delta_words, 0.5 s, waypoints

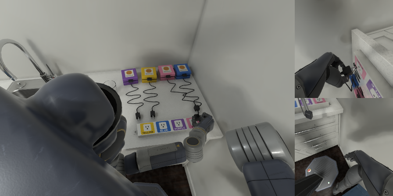R 265 618 -101, -53 84 -9, 60 44 67, 96, tips 15 -12 123, 21 106 124, 4 106 125, -13 107 122, -28 104 102. L 255 589 348, -11 45 88, -99 2 -13, 11, tips 15 -29 124, 16 -64 125, 6 -45 63, -10 -43 56, -22 -42 51. Base. Head 48 51. Camera 677, 0 78 63, 100 0 0

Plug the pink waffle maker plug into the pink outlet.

R down 1 tipaway 0 L left 2 away 1 close 11t502483494i502518494m500501501r500500500l501501501 B500500499 E500500
